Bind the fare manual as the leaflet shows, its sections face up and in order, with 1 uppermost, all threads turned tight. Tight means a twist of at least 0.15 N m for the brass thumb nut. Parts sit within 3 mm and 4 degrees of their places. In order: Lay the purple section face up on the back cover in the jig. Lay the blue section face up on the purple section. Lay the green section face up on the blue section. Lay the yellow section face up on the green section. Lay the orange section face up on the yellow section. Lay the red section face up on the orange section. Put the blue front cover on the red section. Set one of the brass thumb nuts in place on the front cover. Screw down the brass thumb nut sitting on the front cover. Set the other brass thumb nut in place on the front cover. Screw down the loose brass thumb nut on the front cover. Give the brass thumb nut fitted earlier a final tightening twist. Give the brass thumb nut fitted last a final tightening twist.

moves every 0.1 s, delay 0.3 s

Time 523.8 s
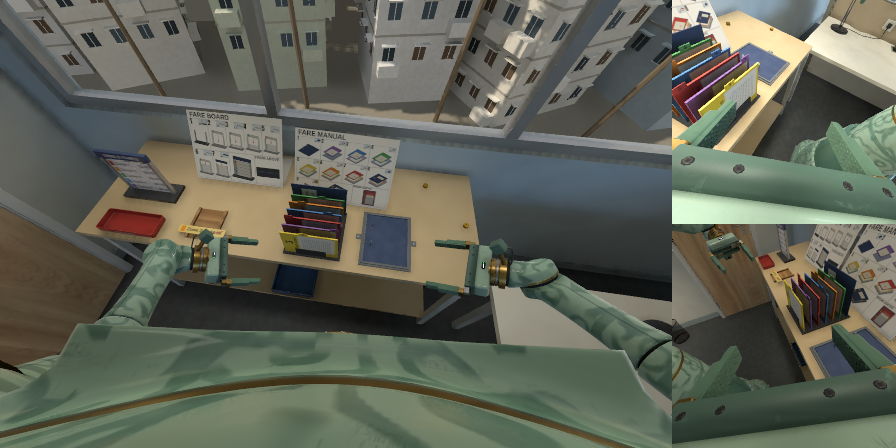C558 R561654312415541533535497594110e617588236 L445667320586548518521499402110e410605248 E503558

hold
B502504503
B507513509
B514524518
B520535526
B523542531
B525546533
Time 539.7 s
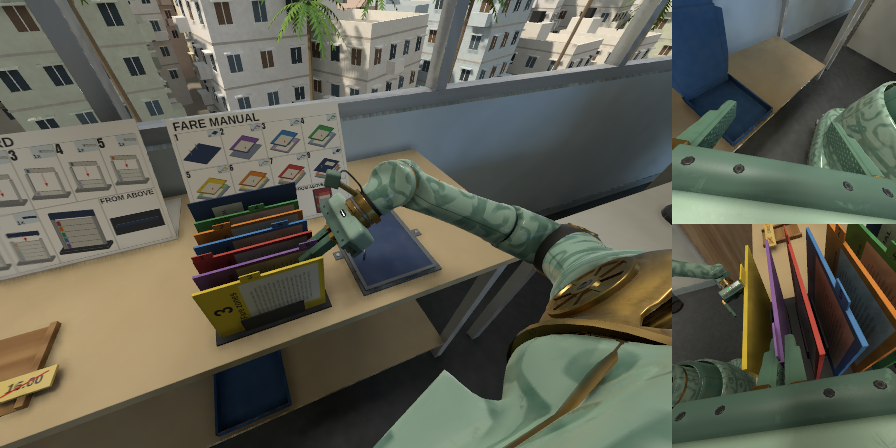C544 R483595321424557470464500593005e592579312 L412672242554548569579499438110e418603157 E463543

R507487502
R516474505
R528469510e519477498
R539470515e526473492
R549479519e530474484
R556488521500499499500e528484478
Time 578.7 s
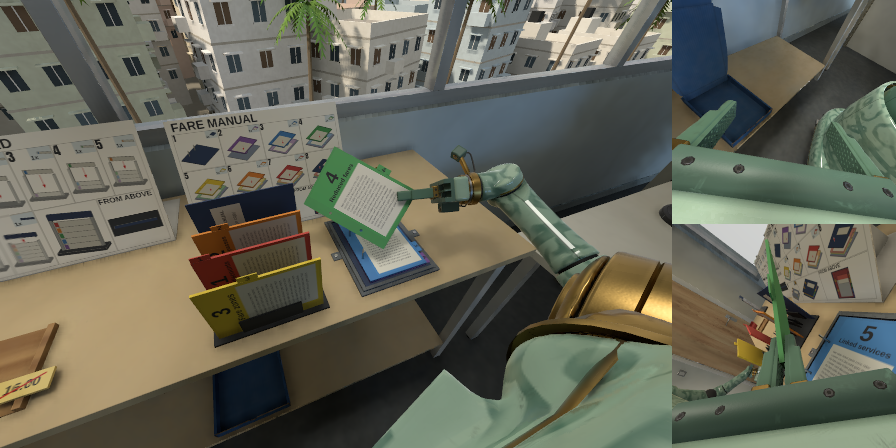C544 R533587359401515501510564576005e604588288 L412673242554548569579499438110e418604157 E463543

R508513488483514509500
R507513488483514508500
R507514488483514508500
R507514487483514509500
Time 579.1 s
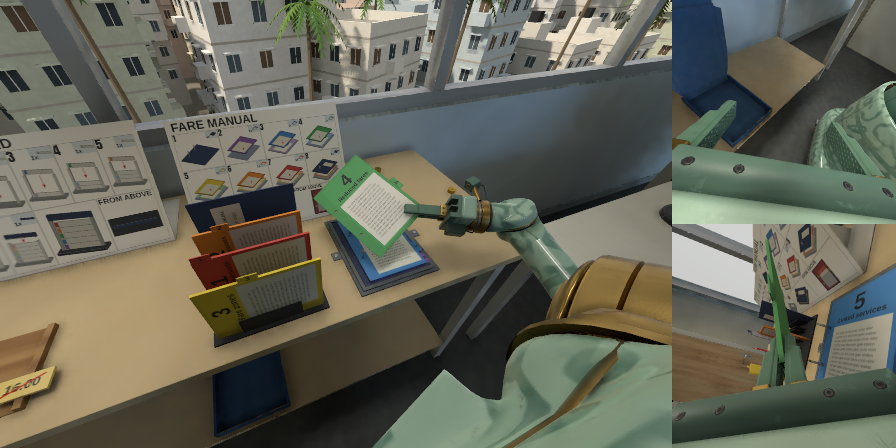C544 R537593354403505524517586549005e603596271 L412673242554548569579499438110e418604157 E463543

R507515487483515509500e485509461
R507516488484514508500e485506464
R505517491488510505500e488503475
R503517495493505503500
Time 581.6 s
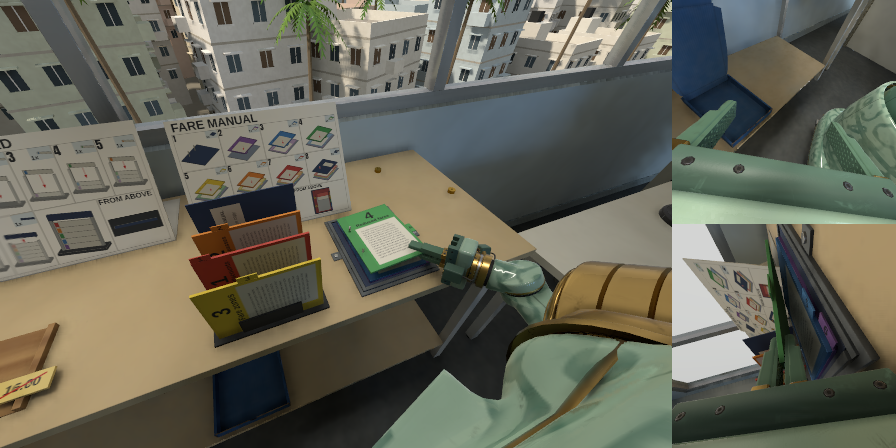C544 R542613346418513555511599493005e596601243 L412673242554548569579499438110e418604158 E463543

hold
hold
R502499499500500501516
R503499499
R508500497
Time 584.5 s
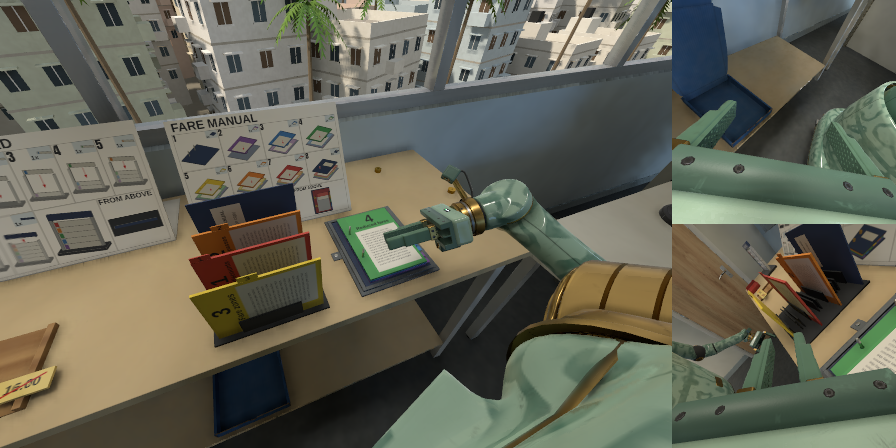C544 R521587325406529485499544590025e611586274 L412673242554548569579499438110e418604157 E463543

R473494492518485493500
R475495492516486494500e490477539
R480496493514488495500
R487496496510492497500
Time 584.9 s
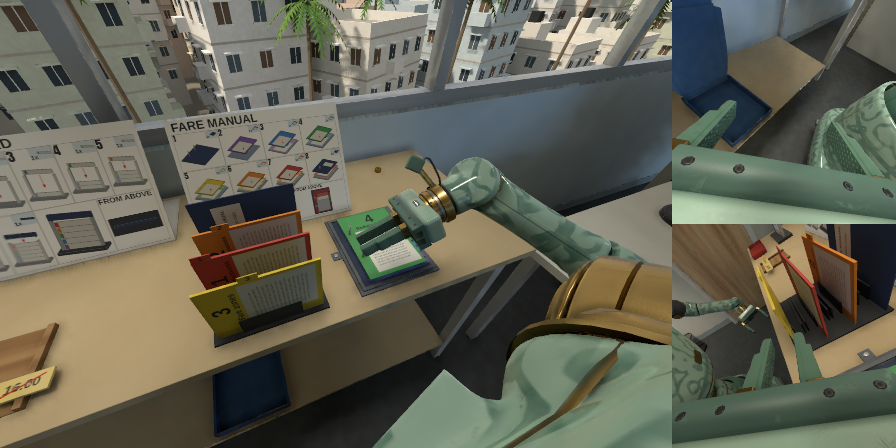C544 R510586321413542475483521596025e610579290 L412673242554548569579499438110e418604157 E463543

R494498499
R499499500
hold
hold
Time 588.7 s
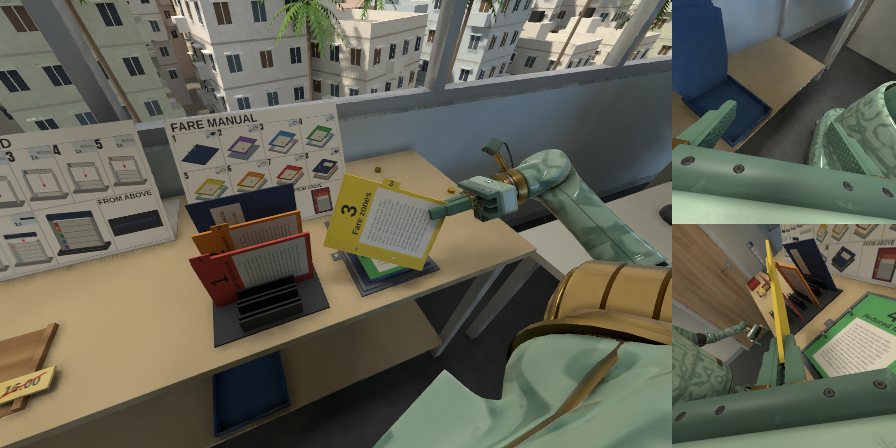C544 R544582338405526486499544590005e613582277 L412673242554548569579499438110e418604157 E463543

R503513506482515508500
R501512505483515508500
R500512504483515508500
R498513503482515508500
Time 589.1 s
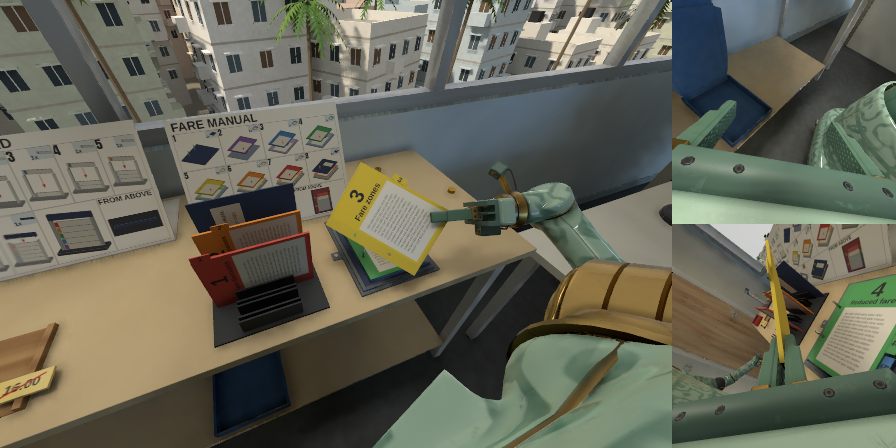C544 R546587342401513504511568573005e609590268 L412673242554548569579499438110e418604157 E463543

R496514502482515508500
R495515502483516509500
R494515502483516509500
R494515501482515508500
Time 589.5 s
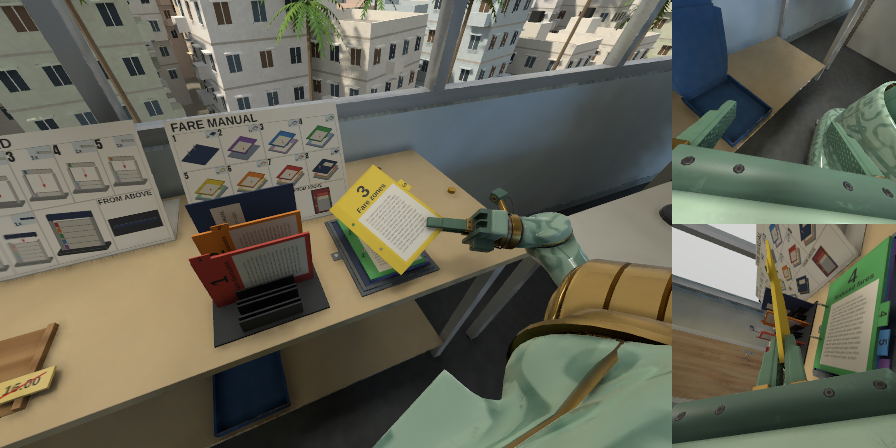C544 R546593344403505525517586548005e603597258 L412673242554548569579499438110e418604157 E463543

R495515501483514508500e480510478
R496516501487511506500
R497517500492506504500
R499512500497503502500
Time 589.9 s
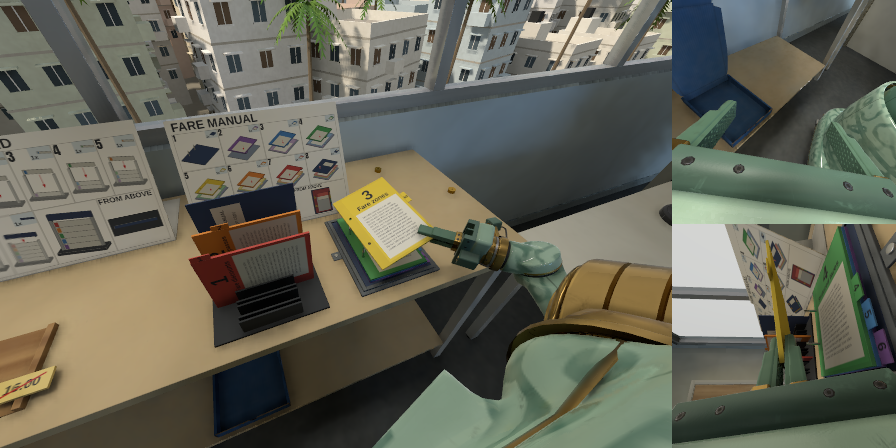C544 R544600345411503546513597518005e595603247 L412673242554548569579499438110e418604157 E463543

R500505500
hold
hold
R500503500500500501500
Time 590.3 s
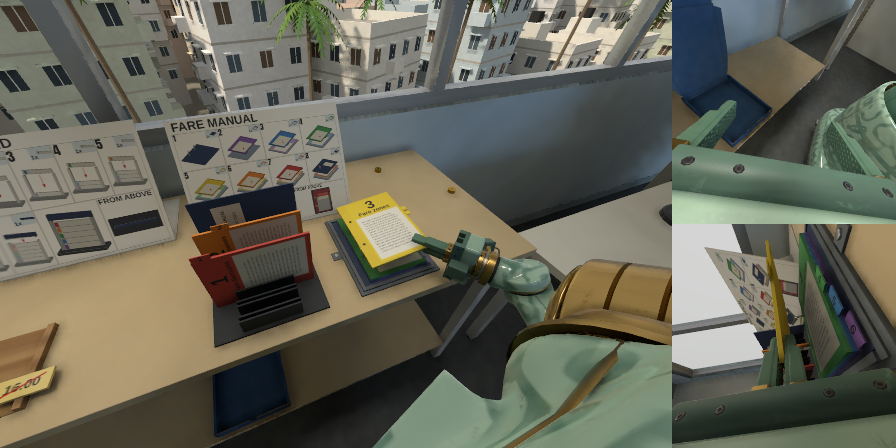C544 R542607345417505556508600503005e589605242 L412673242554548569579499438110e418604157 E463543

R501506500
R501505500501499501500
R500503499
R500503500
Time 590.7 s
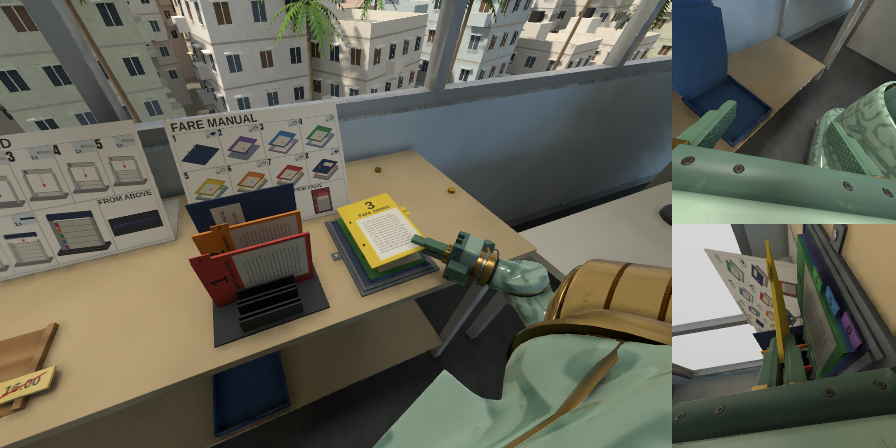C544 R542608345417505556508600503005e589606242 L412673242554548569579499438110e418604157 E463543

R500503500
R500503500497500500500
R500503500494501500500
R500502500494501500500
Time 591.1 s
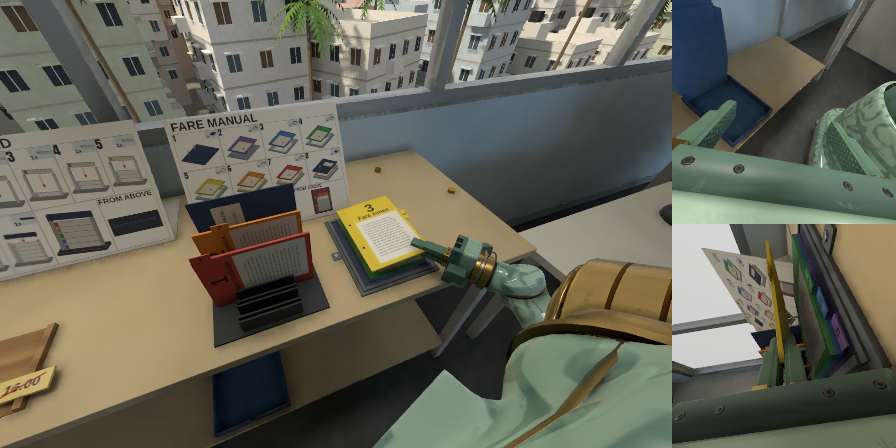C544 R542610345417504555507600504005e588606242 L412673242554548569579499438110e418604157 E463543

R500502500494500500500
R500501500496500500500
hold
hold
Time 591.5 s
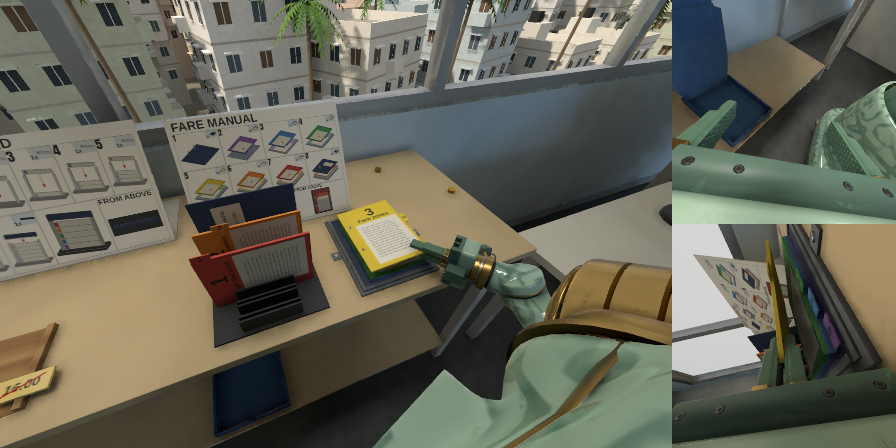C544 R542611345417508555508600498005e590605242 L412673242554548569579499438110e418604157 E463543

R500500500500500500521
hold
hold
R500499499
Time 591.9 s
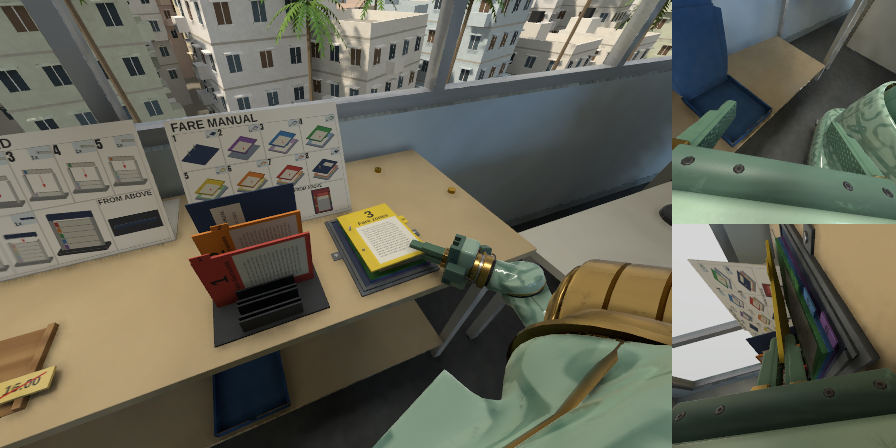C544 R542612345417511555508599493005e591605243 L412673242554548569579499438110e418604157 E463543

R501499499500500500509
hold
R504500499
R513500496
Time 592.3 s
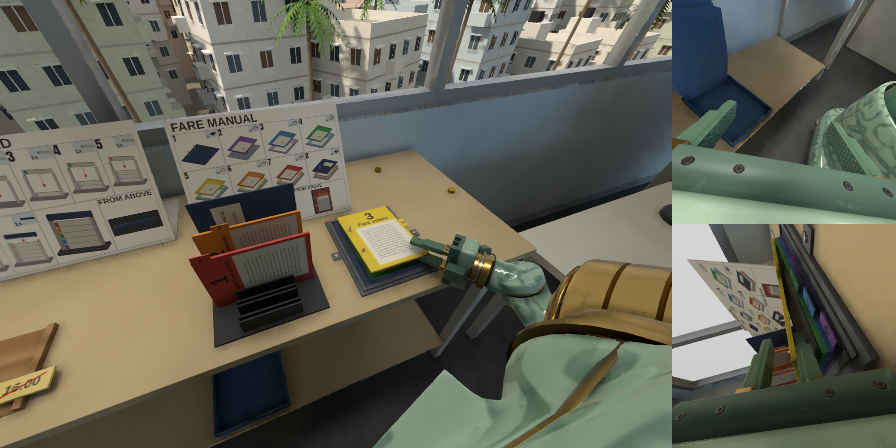C544 R542612345417511555508599493035e591605243 L412673242554548569579499438110e418604157 E463543

R522499494
R527499492
R529498491501499500500
R527489491504496498500
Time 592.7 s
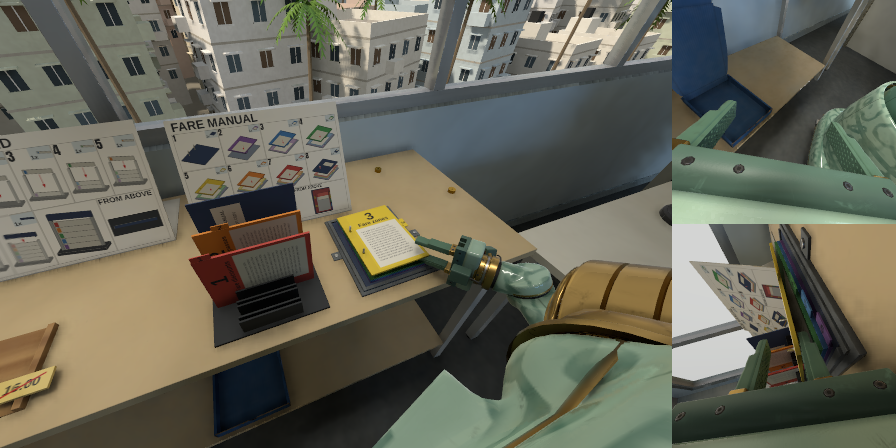C544 R546612344417511555508599493035e592604242 L412673242554548569579499438110e418604157 E463543

R522479492508493497500
R510469495513489495500
R497463498517486494500e515492518
R485469500518485493500e511496523
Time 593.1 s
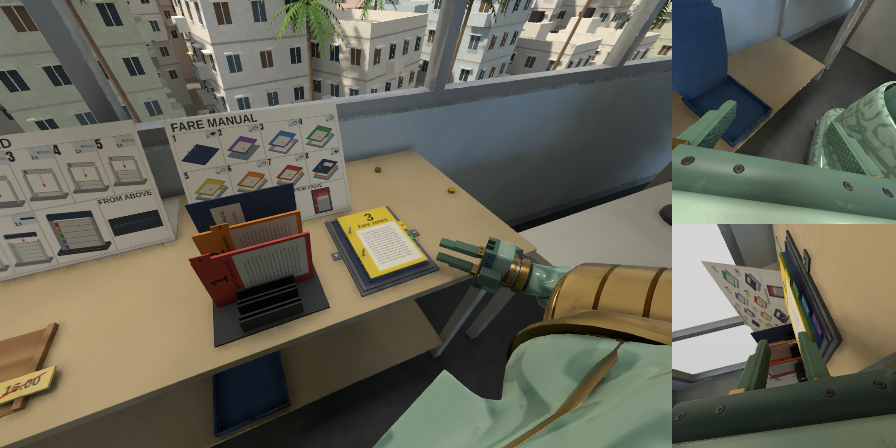C544 R557610341416511553510599496035e597600240 L412673242554548569579499438110e418604157 E463543

R477478502518484493497
R470486503518484494500
R466491504518485494500
R464493504518485493500
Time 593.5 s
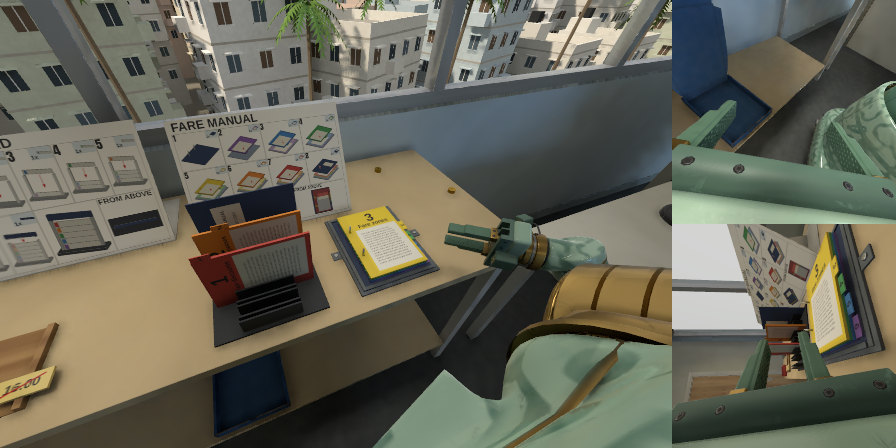C544 R557596340408508539517596521035e603596246 L412673242554548569579499438110e418604157 E463543

R464493504518485493496
R465494504518485493500
R465495504518485493500
R466495504518485493500
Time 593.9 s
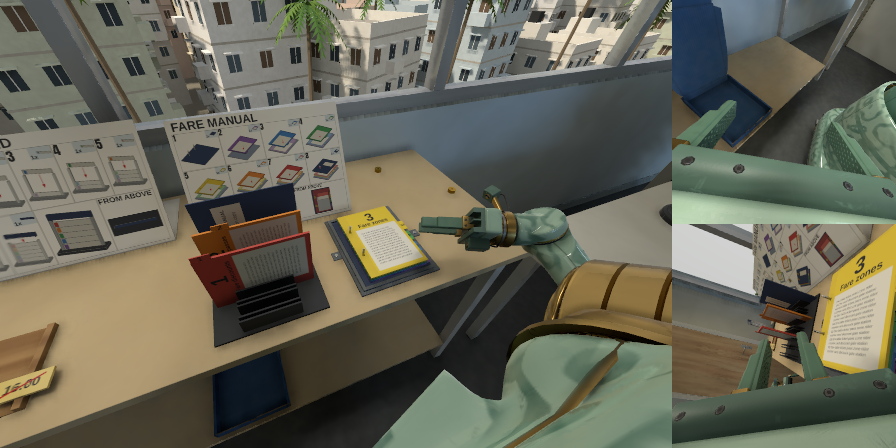C544 R540591341402510516517582554028e605595260 L412673242554548569579499438110e418604157 E463543

R466494505518485493496
R466494505518485493500
R466495505518486493500e490487541
R466495505518486493500e488486541
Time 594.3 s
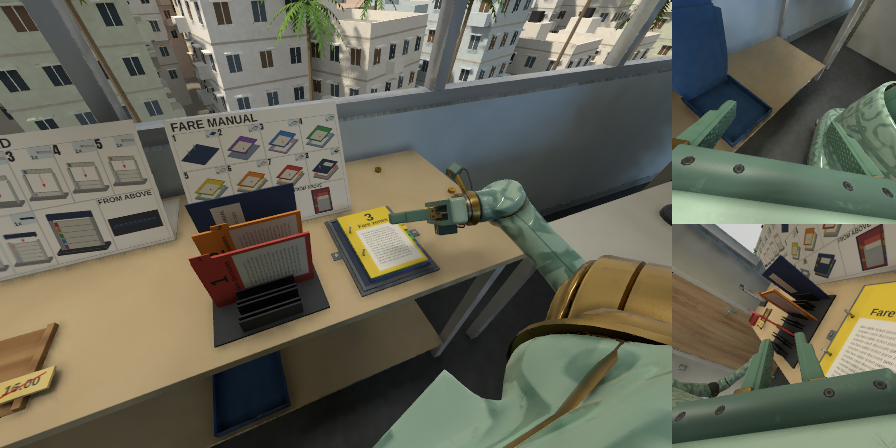C544 R525589343402519496509562578024e605592276 L412673242554548569579499438110e418604157 E463543

R466495506518485493500e486483542
R467495506518485493500
R467495506518486493500
R467495507518486493500
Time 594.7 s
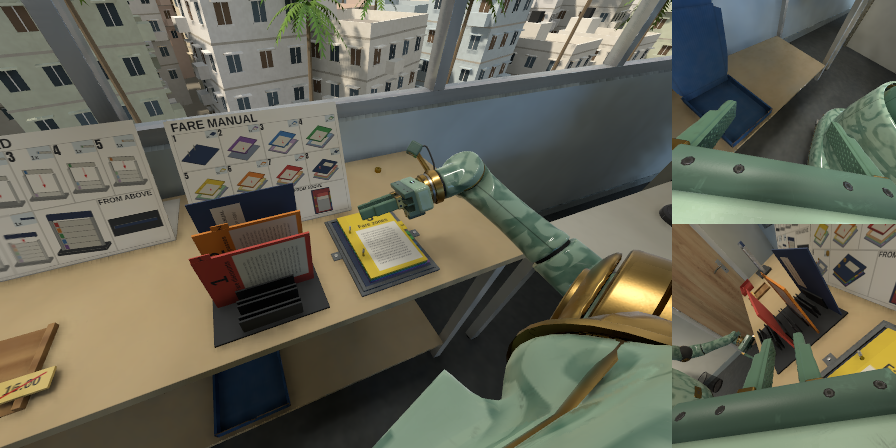C544 R511587345406530483496541591024e601587295 L412673242554548569579499438110e418604157 E463543

R468495507518486494500
R472496506516488494500
R478496505513491495500
R488497503507495498500
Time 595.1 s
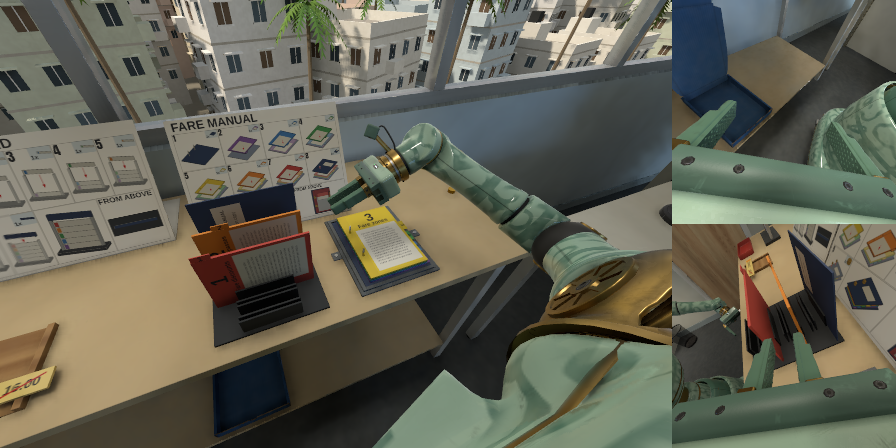C544 R495585348417548471475513596024e592578313 L412673242554548569579499438110e418604157 E463543

hold
hold
R500499499
R498500499
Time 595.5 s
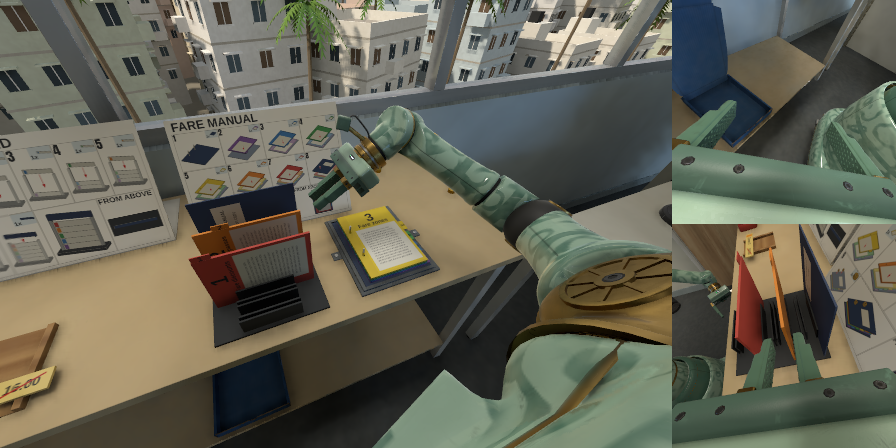C544 R488584350424557470464500593024e583574321 L412673242554548569579499438110e418604157 E463543

R490506496
R481513492501499499500
R473519489
R471521489500500500496
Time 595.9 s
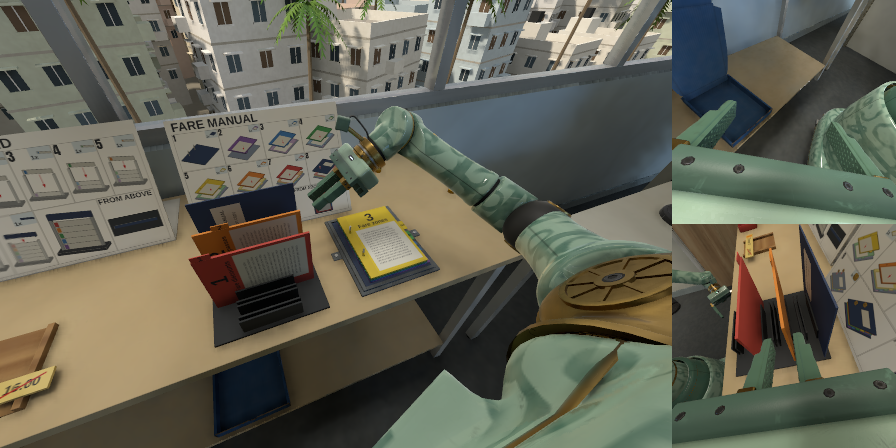C544 R487584349423557470464500593024e582574321 L412673242554548569579499438110e418604157 E463543

R478516491
R486510494e489511497
R494505497
hold
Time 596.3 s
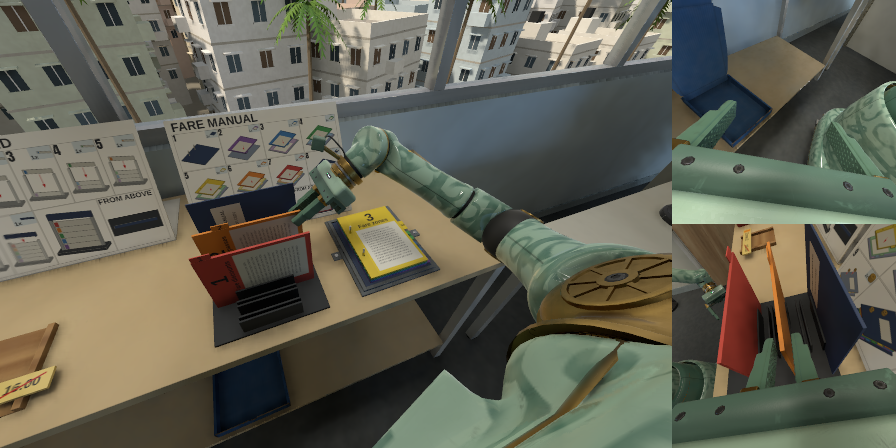C544 R475593345424558469463500593020e575580322 L412673242554548569579499438110e418604157 E463543

hold
R500499499500500500480
hold
hold
R501500500
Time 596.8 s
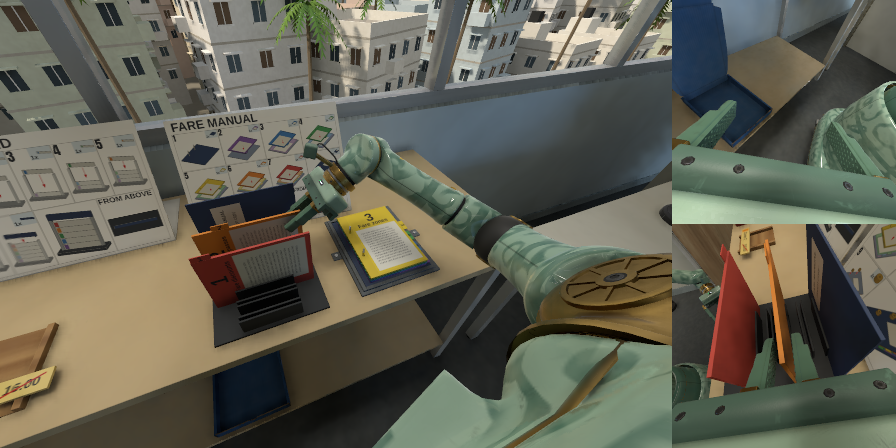C544 R473595344424557470463500593020e572582321 L412673242554548569579499438110e418604157 E463543

hold
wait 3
R507488502
R515475506
R526467510499501501500
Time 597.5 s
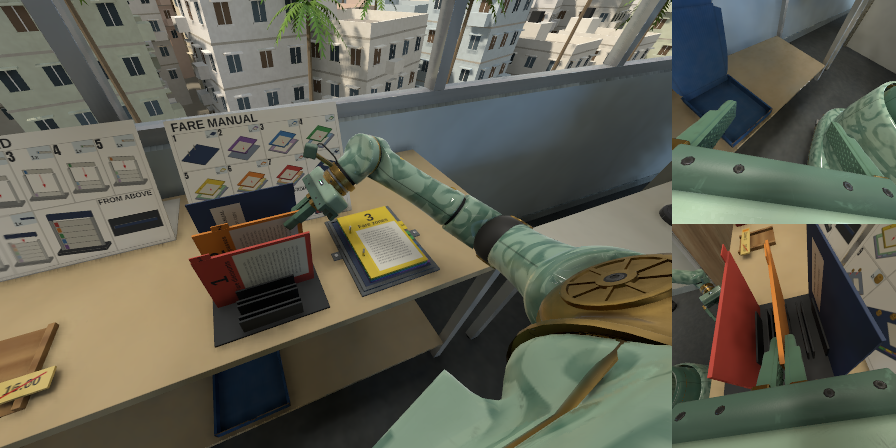C544 R473595344424557470463500593005e572582321 L412673242554548569579499438110e418604157 E463543

R536467513498502502500
R546477518496504503500
R553487521494505503500e533486489
R556491522493505503500e531487487
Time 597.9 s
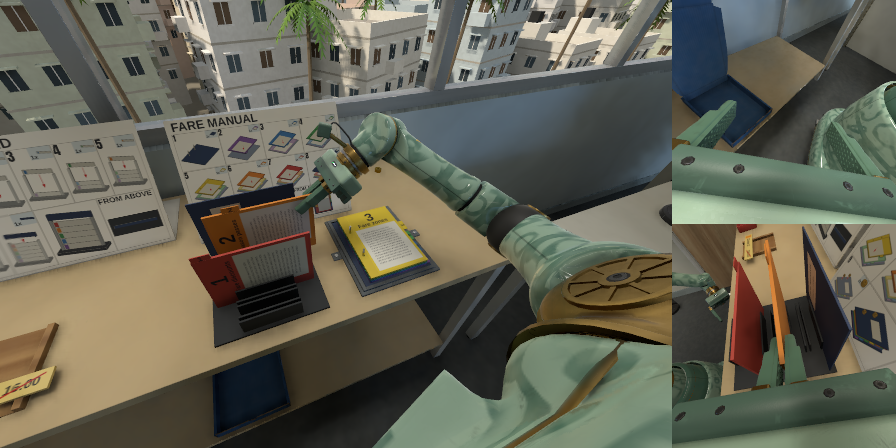C544 R481584347424557470464501593005e577577322 L412673242554548569579499438110e418604157 E463543

R556492521493506503500
R555495519490508504500
R552498515487510505500
R540502507485512506500e520504479
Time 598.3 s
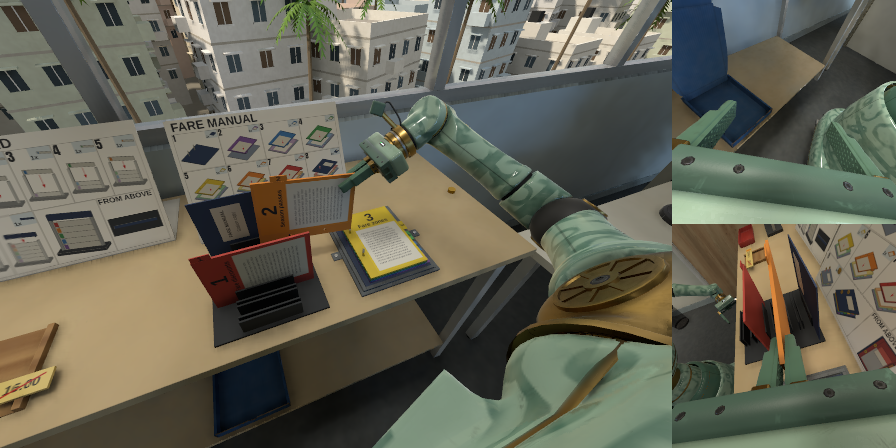C544 R504578357419551471471508595005e591571318 L412673242554548569579499438110e418604157 E463543

R527507499484514507500
R519510493482515508500
R515511490482515508500
R513512490482515508500
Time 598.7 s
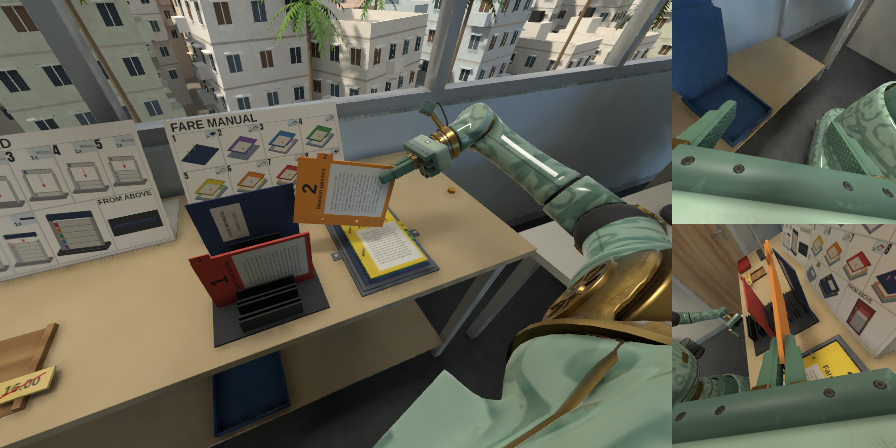C544 R524578362411538477486525596005e602567310 L412673242554548569579499438110e418604157 E463543

R512512490482515509500
R512511490482515509500
R512511491483514508500
R511512491483514508500
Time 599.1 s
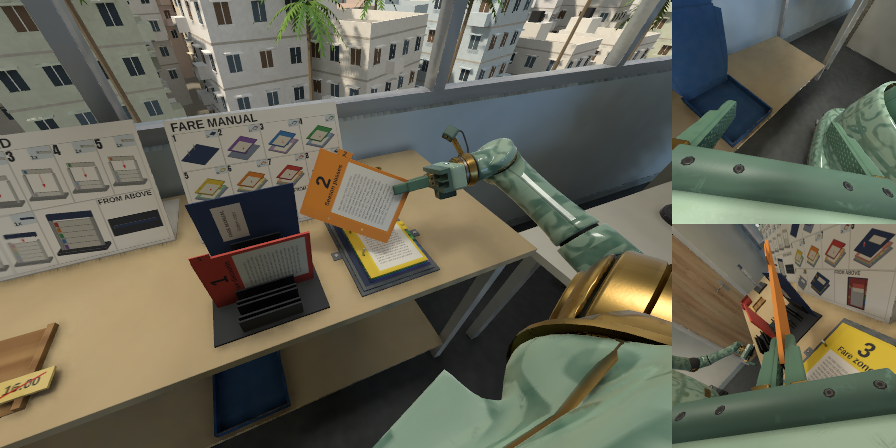C544 R530582358404525489502547588005e606579297 L412673242554548569579499438110e418604157 E463543

R509513491482515509500
R508513490482515509500
R508513491483514508500
R507513491483514508500
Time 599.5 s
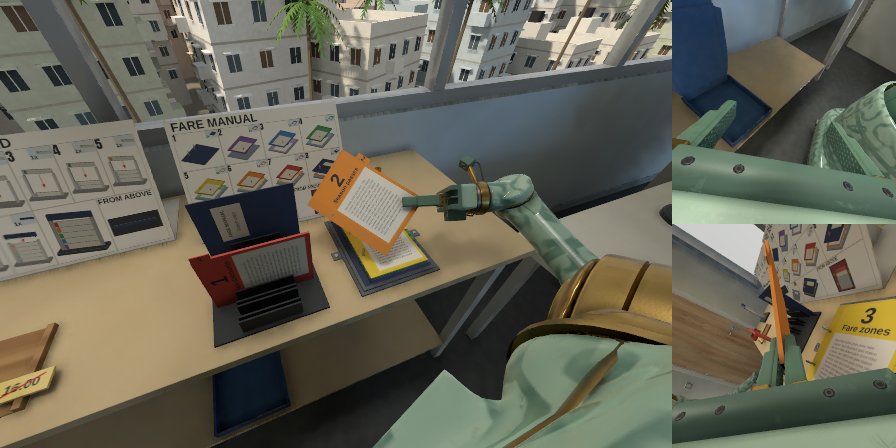C544 R535588355401512506513569571005e606590281 L412673242554548569579499438110e418604157 E463543

R506514491483514509500
R506514491483514509500
R506514491483514508500
R506515491483515508500
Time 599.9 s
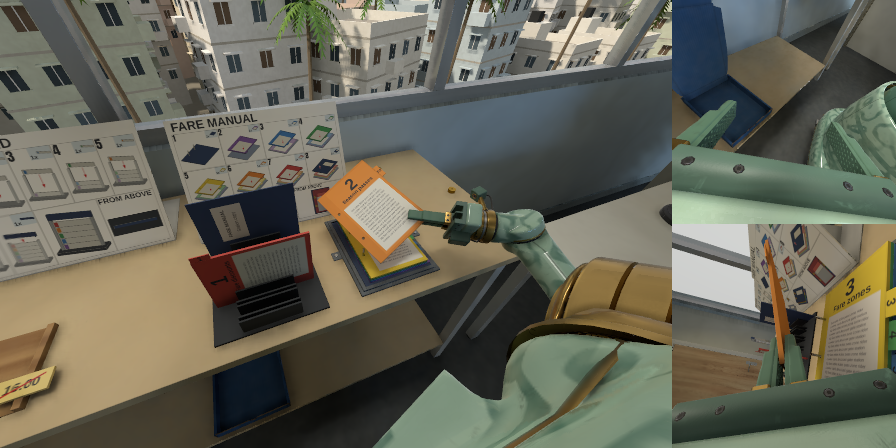C544 R539594350405504529517589542005e603597265 L412673242554548569579499438110e418604157 E463543

R506516491484514508500
R504517493489510506500
R502517496494505503500
R501511499497502501500
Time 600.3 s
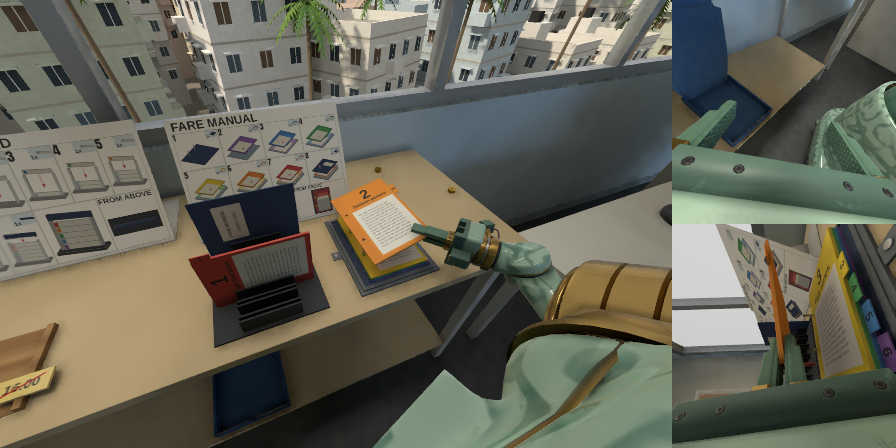C544 R541600347412503547512598517005e598601249 L412673242554548569579499438110e418604157 E463543

hold
hold
hold
R500503499500500501500
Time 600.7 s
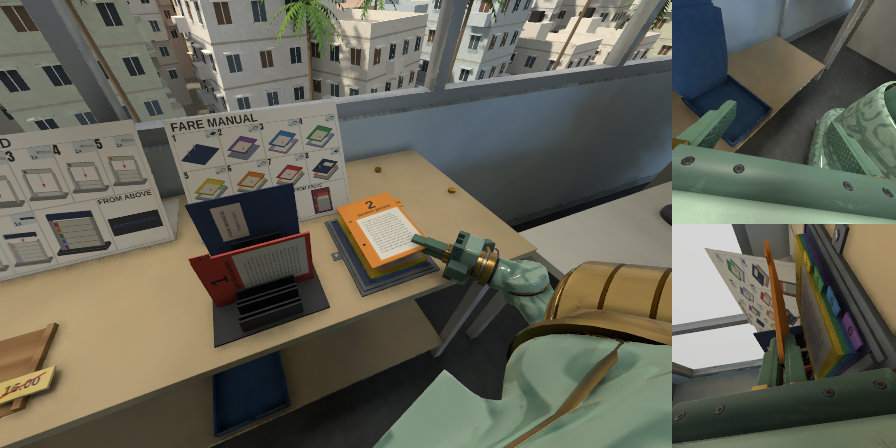C544 R542607345417505556508600503005e594602242 L412673242554548569579499438110e418604157 E463543

R500506499
R500505500
R499503500
R499503500
R500503500
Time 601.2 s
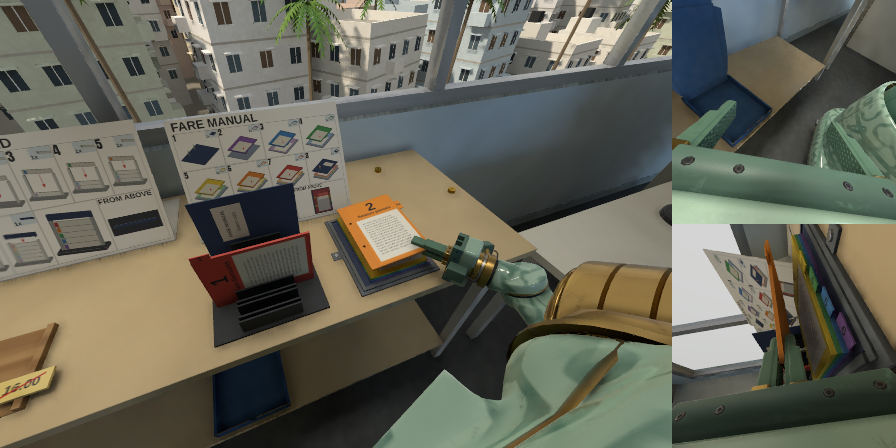C544 R542609345417505556508600503005e594602242 L412673242554548569579499438110e418604157 E463543

R500502500499500500500
R500502500497500500500
R500502500496500499500e502498501
R500501500496500499500e503498500
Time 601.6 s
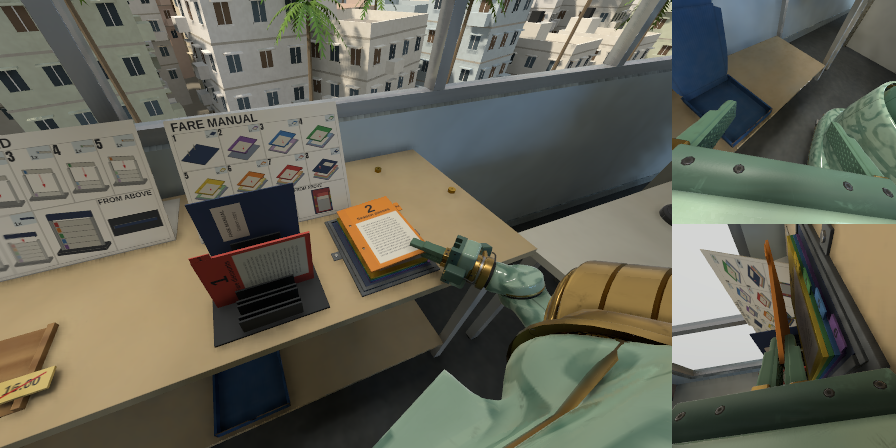C544 R542610345417505556508600503005e593603242 L412673242554548569579499438110e418604157 E463543

R501500500498500499500e502498500
hold
hold
hold
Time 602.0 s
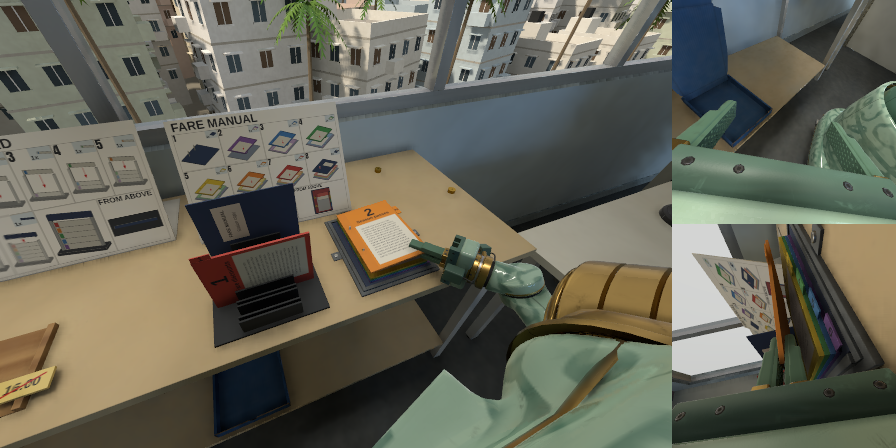C544 R542612345417509555509600497005e595602243 L412673242554548569579499438110e418604157 E463543

R500499500500500500521
hold
R500500499
hold
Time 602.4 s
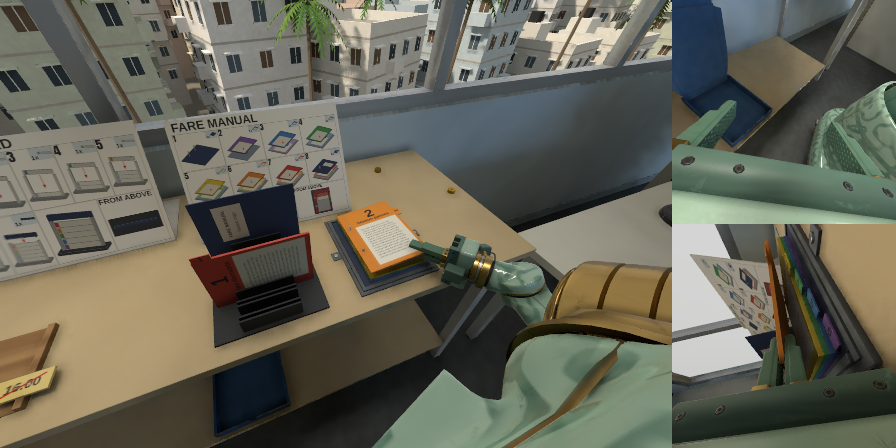C544 R542612346417510555510599497005e595602243 L412673242554548569579499438110e418604158 E463543

R501500499
R502499499
R508499498
R517499495500500500503
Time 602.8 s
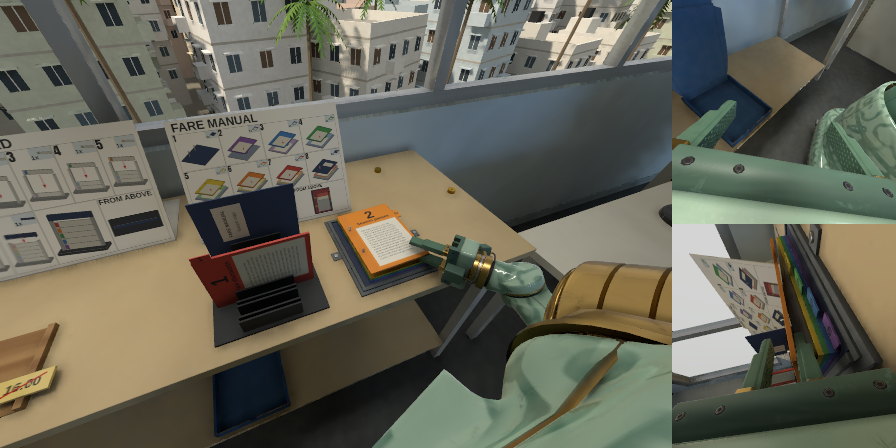C544 R542612345417510555510599497026e595602243 L412673242554548569579499438110e418604158 E463543

R525500493
R529500492
R528494491502498499500
R525484491505495498500
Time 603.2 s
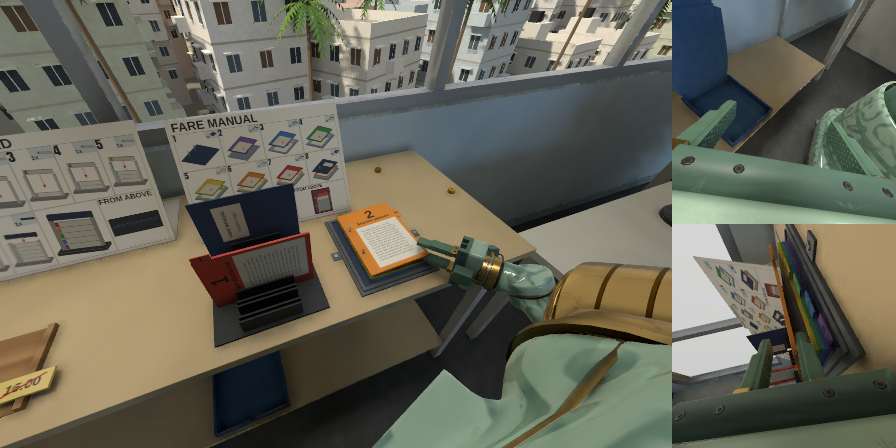C544 R547612344417510555510599497029e596601242 L412673242554548569579499438110e418604158 E463543

R517474493510491496500
R504466496515488494500
R491465497517485494500
R482473497517484493500
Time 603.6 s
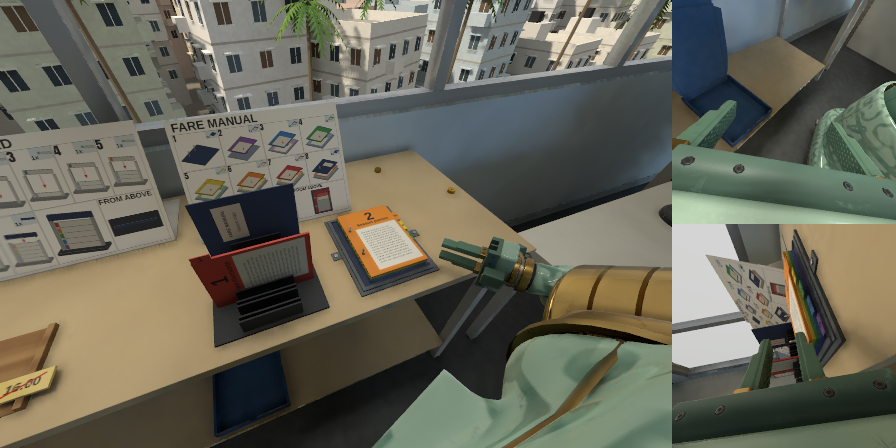C544 R559607340415509551512599503029e600596240 L412673242554548569579499438110e418604158 E463543

R475482497518485493497
R470489496518485494500
R468492496518484493500
R467493496518484493500e502501527
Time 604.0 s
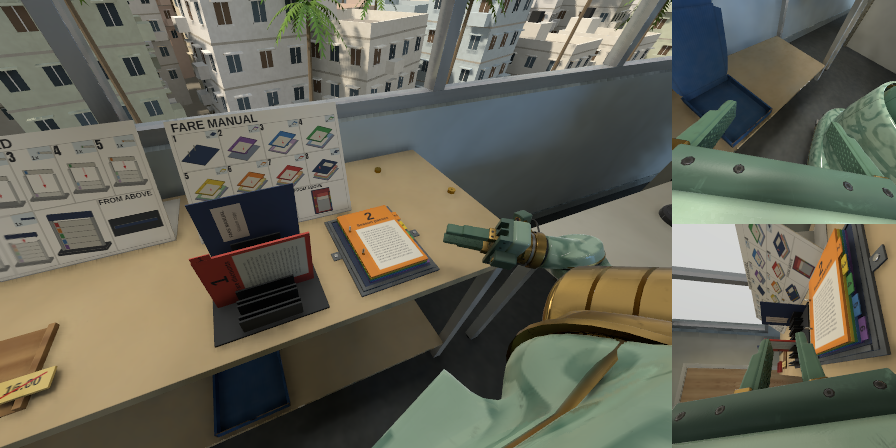C544 R554594339406508534519593532029e607592247 L412673242554548569579499438110e418604158 E463543

R467494497517485493500e500501528
R467494497517485493500
R468494497518485493500
R469495497518485493497
